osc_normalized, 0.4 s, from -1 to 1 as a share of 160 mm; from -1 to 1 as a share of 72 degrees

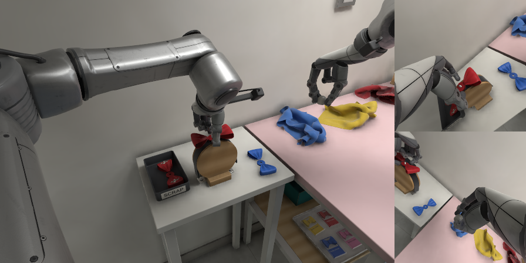R 495 -369 219, 0 0 -100, 100 5 0, 13, tips 16 35 134, 25 64 136, 7 65 136, -11 46 62. L 600 -94 144, 0 0 -100, -97 25 0, 19, tips 16 -26 122, 17 -75 123, 7 -47 80, -11 -43 71. Base. Camera 145 166 520, 75 -36 -56, -48 -88 -7

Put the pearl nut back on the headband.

[0.020, 0.048, -0.007, 0.000, 0.000, -0.007, 1.00, 0.000, 0.000, 0.000, 0.000, 0.000, 0.000, 0.000, 0.000, 0.000, 0.000, 0.000, 0.000, -0.008, 0.010, 0.126, 0.000, 0.000, 0.000, 0.63, 0.000, 0.000, 0.000, 0.000, 0.000, 0.000, 0.000, 0.000, 0.000, 0.000, 0.000, 0.000, 0.000, 0.000, 0.000]
